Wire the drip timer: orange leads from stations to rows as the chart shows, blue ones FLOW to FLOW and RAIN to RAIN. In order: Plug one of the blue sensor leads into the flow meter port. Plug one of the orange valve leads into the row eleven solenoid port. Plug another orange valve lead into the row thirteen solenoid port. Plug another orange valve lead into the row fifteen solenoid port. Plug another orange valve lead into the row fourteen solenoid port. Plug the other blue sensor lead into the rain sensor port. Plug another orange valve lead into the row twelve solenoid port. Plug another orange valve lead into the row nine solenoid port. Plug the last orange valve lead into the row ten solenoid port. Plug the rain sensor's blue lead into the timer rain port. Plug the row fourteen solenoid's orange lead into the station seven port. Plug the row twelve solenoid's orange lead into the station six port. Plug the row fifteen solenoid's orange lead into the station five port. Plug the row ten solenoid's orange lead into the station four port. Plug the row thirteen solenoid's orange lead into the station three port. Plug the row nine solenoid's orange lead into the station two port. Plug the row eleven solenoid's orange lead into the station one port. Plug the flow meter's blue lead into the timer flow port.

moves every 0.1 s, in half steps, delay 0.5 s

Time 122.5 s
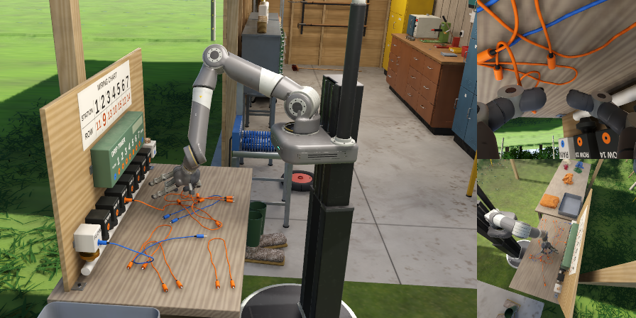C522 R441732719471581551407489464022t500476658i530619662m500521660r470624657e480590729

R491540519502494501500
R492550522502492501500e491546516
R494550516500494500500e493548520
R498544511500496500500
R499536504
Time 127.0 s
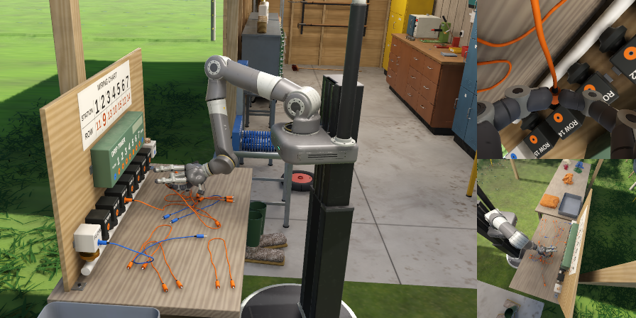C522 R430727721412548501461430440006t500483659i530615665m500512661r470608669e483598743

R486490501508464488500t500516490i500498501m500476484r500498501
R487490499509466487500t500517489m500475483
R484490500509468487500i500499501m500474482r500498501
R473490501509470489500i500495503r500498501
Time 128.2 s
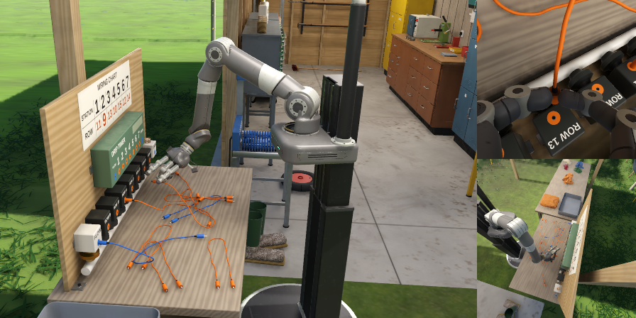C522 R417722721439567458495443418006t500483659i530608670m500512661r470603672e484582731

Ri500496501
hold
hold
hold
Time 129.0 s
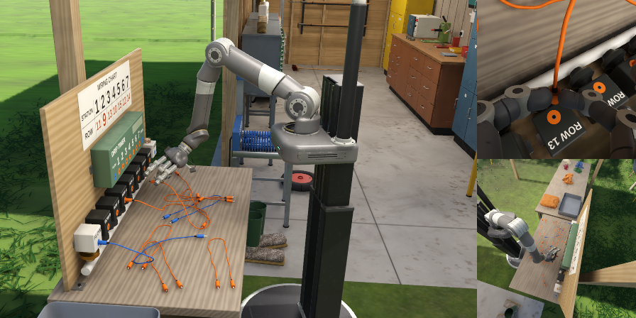C522 R416722721438567458495443418006t500483659i530594676m500512661r470594676e484582731

hold
hold
hold
R486492504500498497500
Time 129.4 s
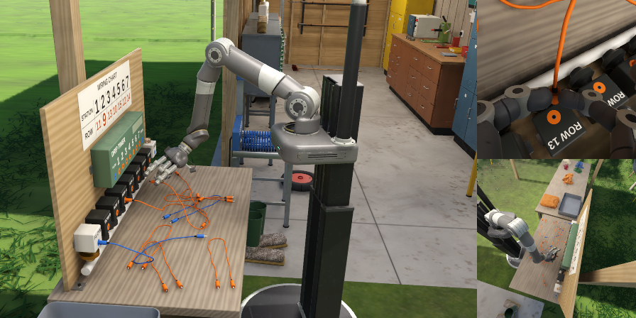C522 R416722721438567458495443418006t500483659i530594676m500512661r470594676e484582731

R472488508498498493500
R465486510498498493500t500513492i500501500m500480488r500501500
R462488510500498494500t500512492m500482489
R465492507
R469498502498500499500
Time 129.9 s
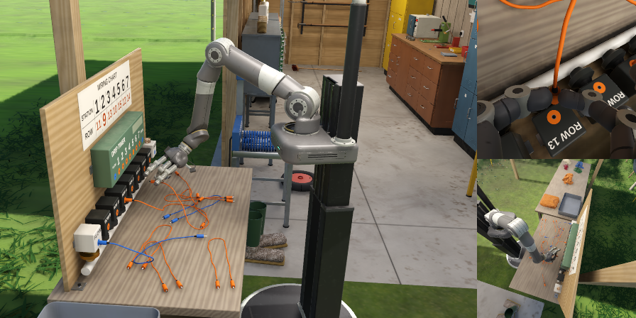C522 R416722721438567458495443418006t500483659i530594676m500512661r470594676e484582731

R479498500
R486498501
R492498501
hold
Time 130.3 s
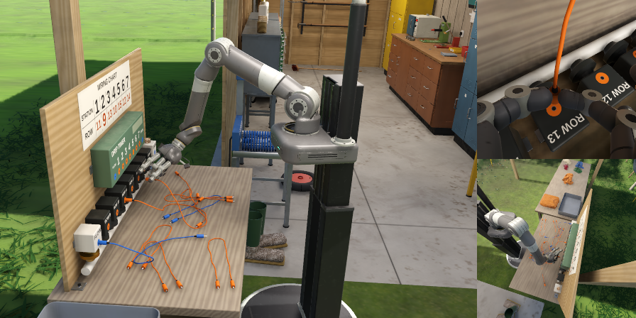C522 R409720723442569456494443418006t500483659i530595676m500512661r470595676e483582730

R494500500t500514491m500479486
R493500499t500516489m500476483
R492498501t500518488m500473481
R492498501t500520486m500470478
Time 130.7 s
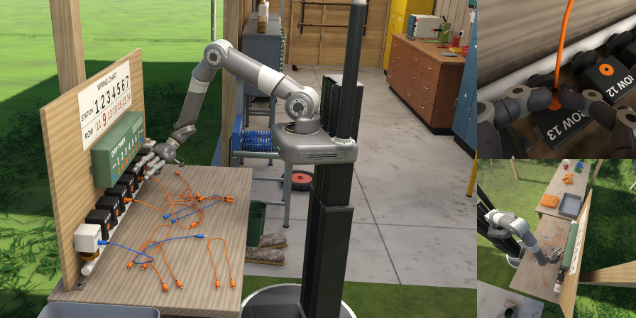C522 R404719723443569456493442419006t500483659i530595676m500512661r470595676e482584729

R490498499t500522484m500467474
R489498501t500523483m500466473
hold
R490498499
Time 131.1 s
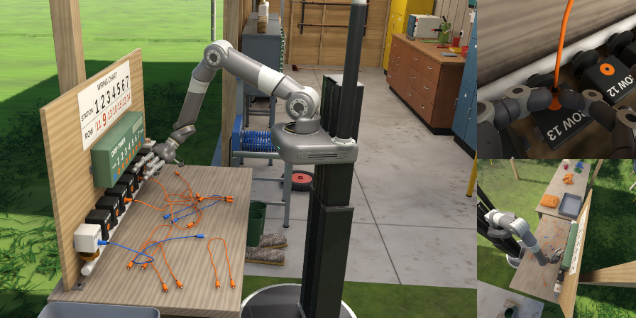C522 R404719723443569456493442419006t500483659i530595676m500512661r470595676e482584729

hold
hold
hold
hold
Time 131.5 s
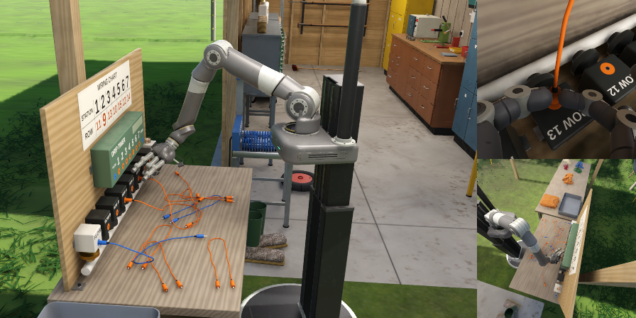C522 R403719723443569456493442419006t500483659i530595676m500512661r470595676e482584729

R487498499
R483498501
R480496501
R477496502
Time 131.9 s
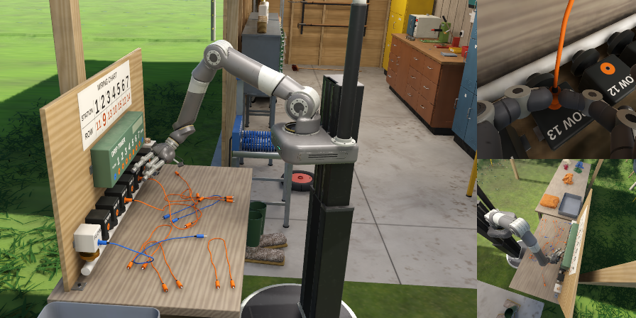C522 R403719723443569456493442419006t500483659i530595676m500512661r470595676e482584729

R473496501
R483500498
R490498499
hold
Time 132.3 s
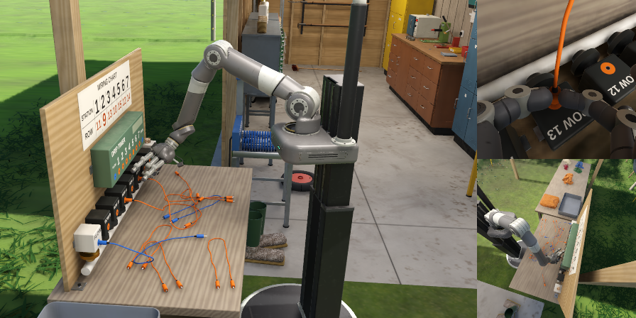C522 R403719723443569456493442419006t500483659i530595676m500512661r470595676e482585729

hold
R496498499t500521485m500469476
R498498499500500500500t500510494m500484491
Rt500499500m500499500
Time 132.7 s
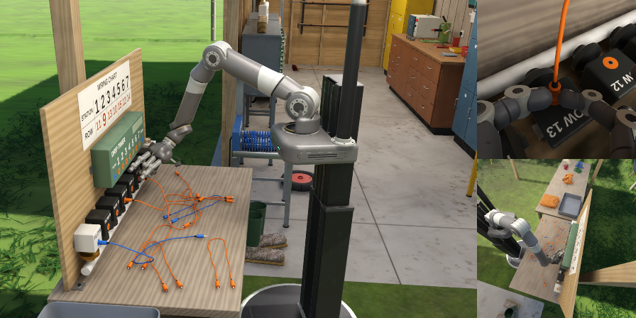C522 R400719724443569456493442419005t500483659i530595676m500512661r470595676e481585729

Rt500498500m500502500
Rt500497500m500504500
Rt500496500m500505500
R513492501t500493499i500511494m500510500r500511494
R528482498t500495499i500520489m500507500r500517491
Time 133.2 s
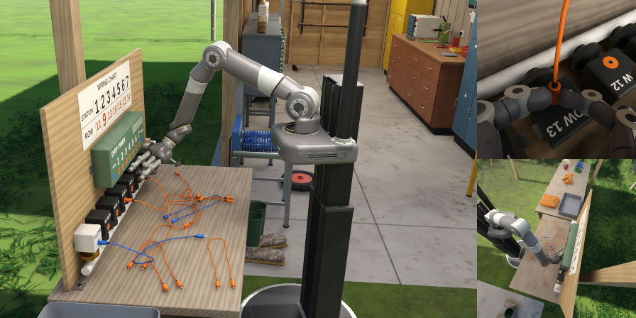C522 R400719724443569456493442419006t500482660i530595676m500511661r470595676e481585728

R545468497t500498499i500520488r500517490
R559458496t500500499i500517488m500502499r500515490
R566454497i500511491r500513490
R566456497500500497500i500508494r500510492
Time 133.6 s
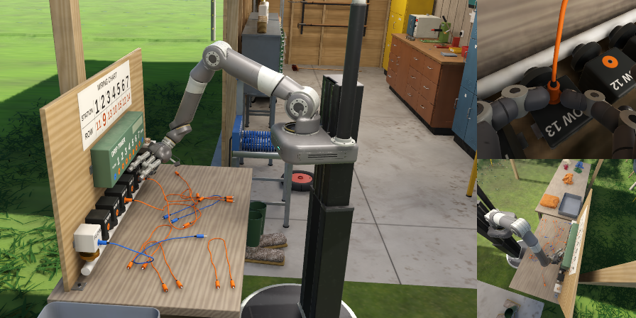C522 R401718723443569456493442419015t500478659i530597675m500517661r470597675e482584728

R567474499503508487500r500506495
R565496504507516477500i500502499r500503497
R559516506509524471500
R552530510512532468500r500501499
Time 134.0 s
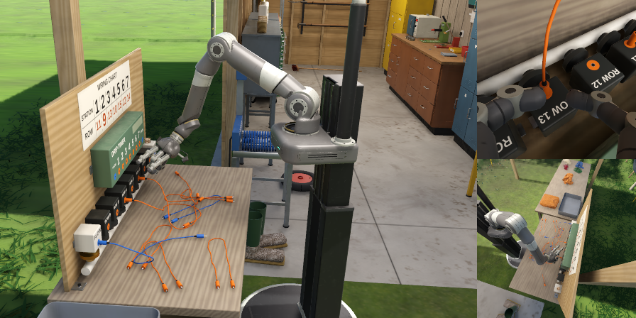C522 R411711723442569456493443418022t500476658i530618662m500521660r470616664e486577728

R548538512511538469500i500501499
R546536511509542474500r500501500
R546536511510542477500
R546536511510544479500e486504449
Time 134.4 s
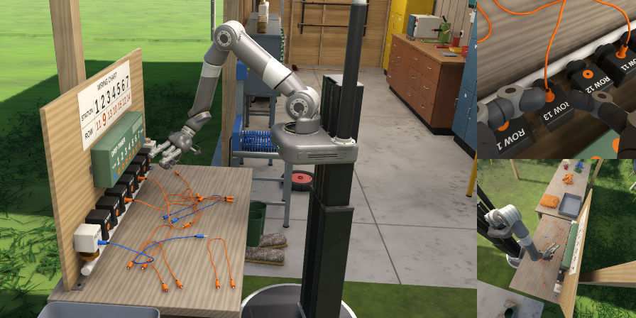C522 R427708724448578466476448418022t500476658i530624658m500522660r470624657e493563722

R545534510512544484500
R543532505515544486500
R542532507518546489500
R540532508519544490500
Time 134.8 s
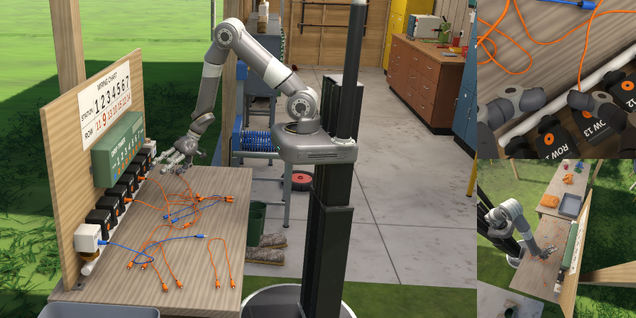C522 R436715727457589483447460426023t500476658i530623658m500522660r470626656e493562716

R537532509521542491500
R536530507523542491500
R532526506525538493500
R526522504524534494500
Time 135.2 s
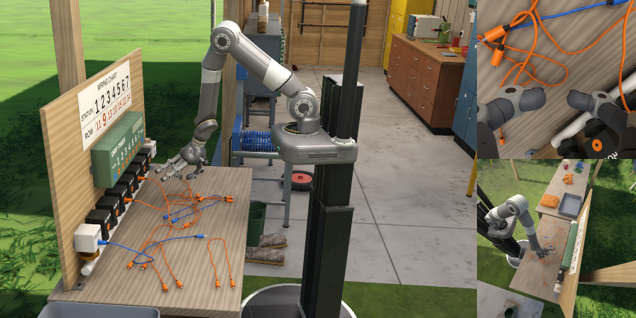C522 R447724730467594508418475449023t500476658i530623658m500522660r470625657e488565698

R519518503518524494500
R511512502512514495500
R504506501507508498500
R500502500503502500500
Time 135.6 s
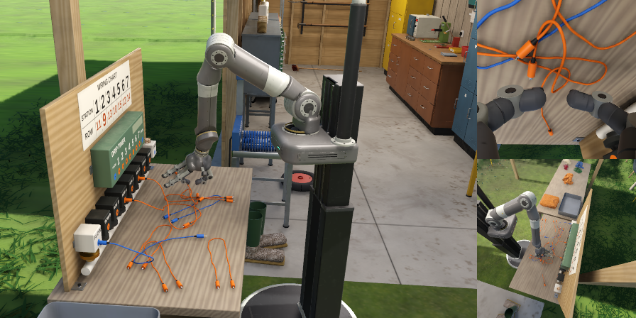C522 R455729732477593528405486471023t500476658i530623658m500522660r470625657e485572680

hold
hold
R498510511
R496524526501502498500
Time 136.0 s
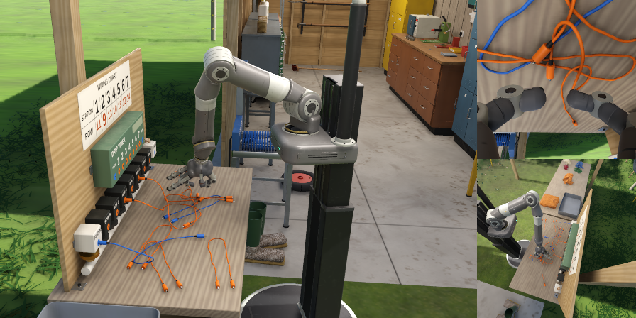C522 R459733733487590542401492486023t500476658i530623658m500522660r470625657e485582662

R496538539
R495544543500502497500
R500546534
R500544518
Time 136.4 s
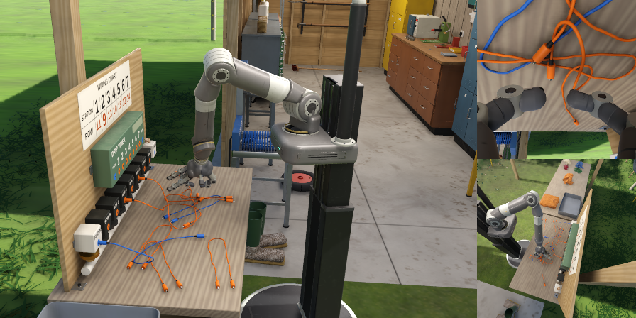C522 R459733733487590542401492486023t500476658i530623658m500522660r470625657e485583662

R500538500
R501528487
R500514479
R504504477
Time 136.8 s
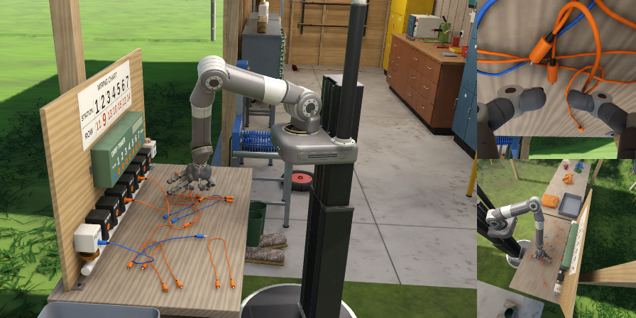C522 R458743742489590543401494488022t500476658i530623658m500522660r470625657e478593669

R505500485i500502498
Ri500502497
Ri500503497
Ri500504496
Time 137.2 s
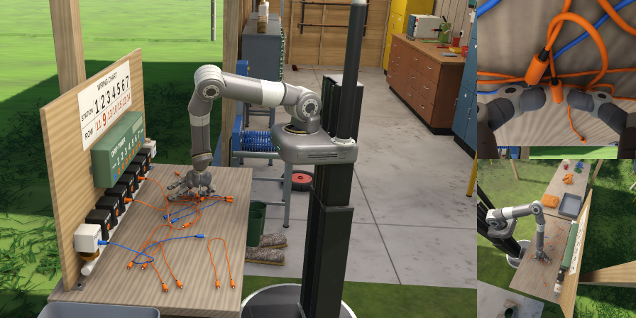C522 R458749740489590543401494488022t500476658i530623658m500522660r470625657e477599667

R500500500i500503496
Ri500505495
Ri500505494
R500500494i500506493
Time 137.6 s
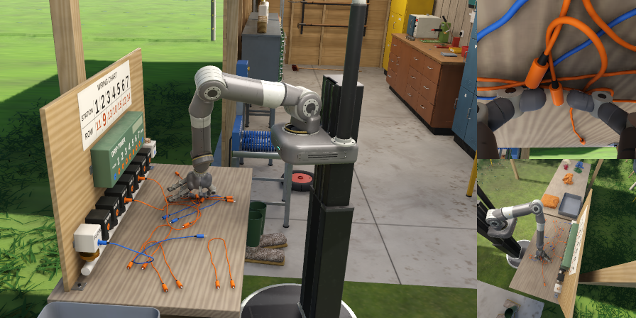C522 R459749738489590543401494487022t500476658i530623659m500522660r470625657e477599665

R501500487i500506493
R500500484i500506492
R501500490t500501500i500505494
Ri500503497
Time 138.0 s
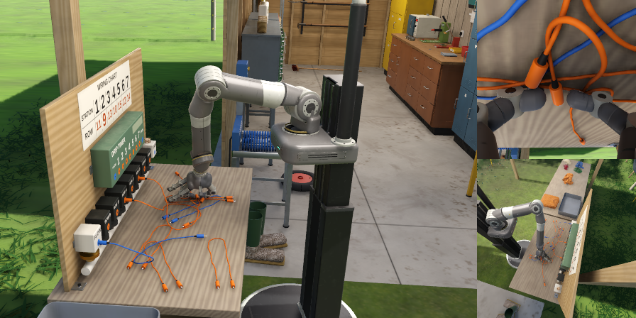C522 R459749738489590543401494487022t500476658i530624658m500522660r470625657e477599665

Ri500502498
hold
Ri500502498
hold
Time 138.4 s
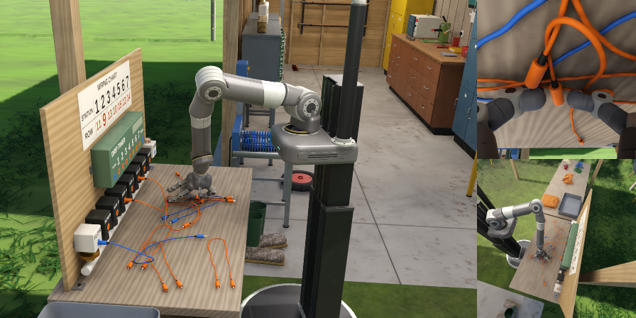C522 R459749736489590543401494487022t500476658i530625657m500522660r470625657e478599663

Rt500505500i500501499m500495500
hold
Rm500495500
Rt500504500m500495500
Rm500495500
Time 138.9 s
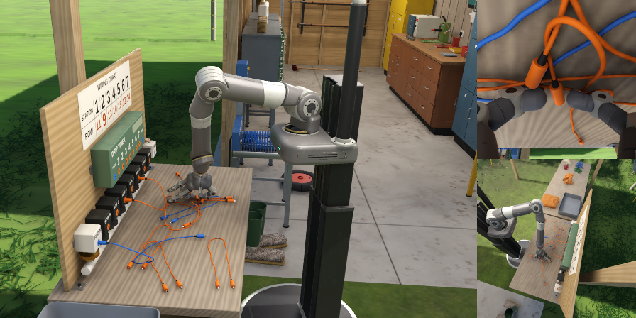C522 R459749736489590543401494487022t500477658i530624658m500522660r470625657e478599663

Rt500503500m500495500
Rt500502498m500495498
Rt500511493i500499501m500482489r500497503
Rt500519488i500495504m500471479r500493506
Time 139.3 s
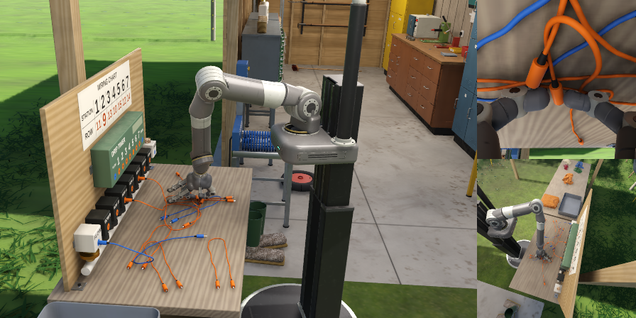C522 R459749736489590543401494487013t500481658i530623659m500517660r470625657e478599663

Rt500521486i500492507m500467475r500491508
Ri500491507m500468476r500492506
Rt500518488m500472480r500492506
R502494501t500520487i500492506m500470478r500493505
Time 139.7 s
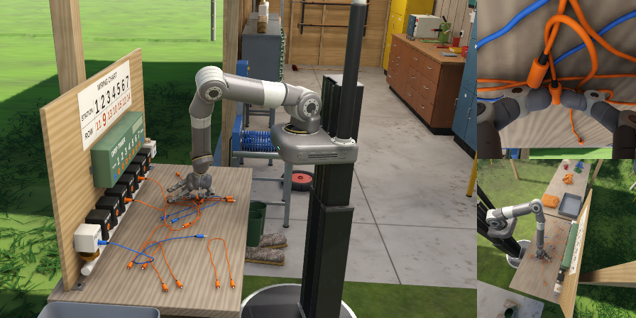C522 R459749736489590543401494487008t500483658i530623659m500514661r470625657e478599663

R502480501t500522485i500492506m500467475r500497502
R502458504499498502500i500492506
R501434511496496507500t500519487i500493505m500471479r500499500
R502414523494492516500t500516490m500475483
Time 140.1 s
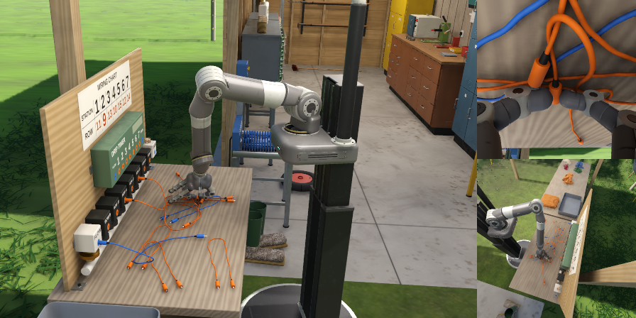C522 R459749736489590543401493487006t500484658i530618663m500513660r470613666e478598663

R502398534491484526500t500518488i500498501m500472480r500502498e529406546
R506388542485480532500t500520486i500501499m500469477r500506497e532398576
R506384545483478535500t500522485m500466474
R505384544480476535500t500523484i500499501m500465473r500506496
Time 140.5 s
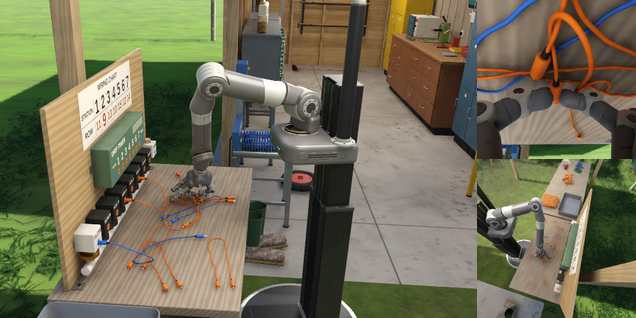C522 R459742736487590542401492486006t500484659i530609669m500513661r470605672e481590665

R503382539480476535500i500497502m500465472r500501499
R500382540478476534500i500498501r500498501e584410623
R496382539477474533500i500501499r500497502e589428609
R491382537477472533500i500501499r500496502e586444593
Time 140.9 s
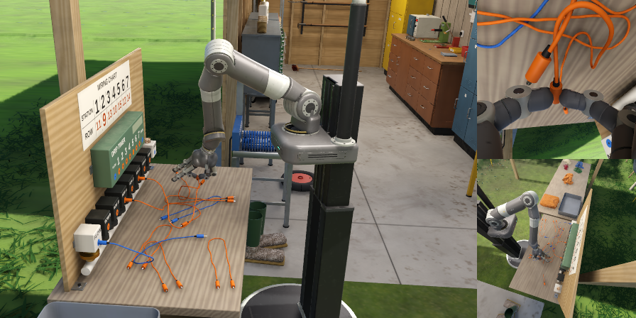C522 R459722742468589533406474477006t500484659i530605672m500513661r470602674e486573674

R491380537475472532500i500498501r500497501e576460577
R491380535474472530500
R492382533474472530500i500496502r500497501
R492382530471470530500r500495502
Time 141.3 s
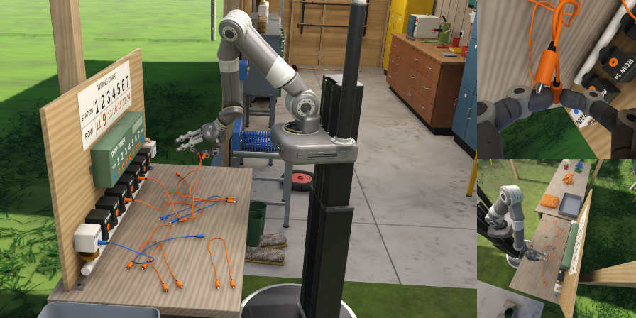C522 R459696750441580513421447468006t500484659i530604673m500513661r470605672e501551700

R492382530471470530500
R494382529471470528500i500497501r500495502
R493380526471470528500
R494380522473474525500i500497501
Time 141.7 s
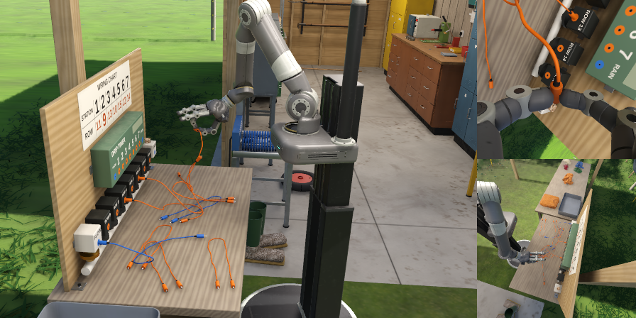C522 R456667758423561483446423466006t500484659i530603673m500513661r470601673e520540719

R500380518483482517500i500496501
R507378514489490509500
R509376508
R519390509
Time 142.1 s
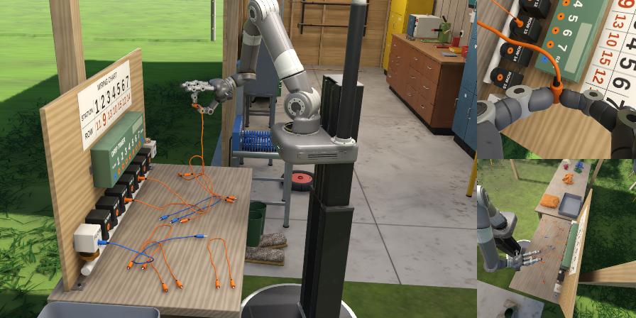C522 R455643763419541459468409473006t500484659i530600674m500513661r470596675e526540728

R534420516
R542454518
R537486516
R523504510
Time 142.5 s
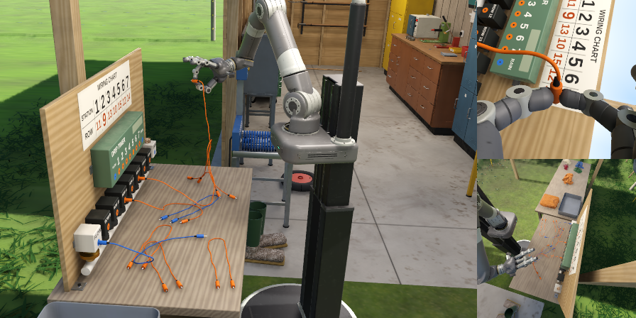C522 R455617767422525443482403482006t500484659i530595676m500513661r470594676e534538732

R510506504
Rt500522485i500499501m500466473
R500500500t500519487i500496502m500470478r500496502
Rt500516490i500493503m500474483r500492503
